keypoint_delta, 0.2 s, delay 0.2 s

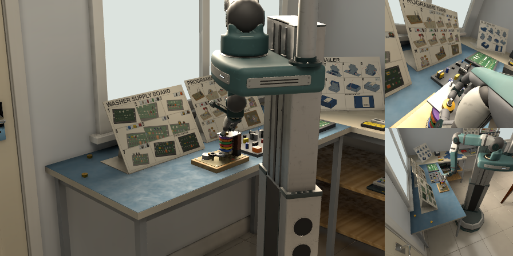R 129 728 2177, -35 91 23, 49 -3 87, 11, tips 18 29 107, 18 64 108, 6 45 63. Base. Camera 1625, 0 31 95, 100 1 0

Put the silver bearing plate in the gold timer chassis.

R500500500495500493504500508t499493499i500505499m500499509 B500500500
